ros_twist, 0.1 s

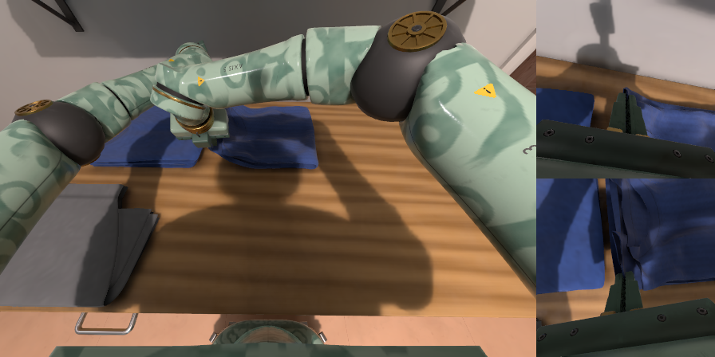R 584 148 855, 43 7 -90, 11 -99 -2, 3. L 820 151 844, 67 -8 -74, -7 -100 4, 3. Base. Head 0 54. Camera 209 0 1210, 58 0 -81, 0 -100 0

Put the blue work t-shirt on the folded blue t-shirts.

right_twist: {linear: {x: 0.000, y: 0.000, z: 0.000}, angular: {x: 0.00, y: 0.00, z: 0.00}}
right_gripper: {position: 0.000}
left_twist: {linear: {x: 0.000, y: 0.000, z: 0.000}, angular: {x: 0.00, y: 0.00, z: 0.00}}
left_gripper: {position: 0.000}
cmd_vel: {linear: {x: -0.001, y: 0.023}, angular: {z: 0.01}}
head: {pan: 0.00, tilt: 0.00}
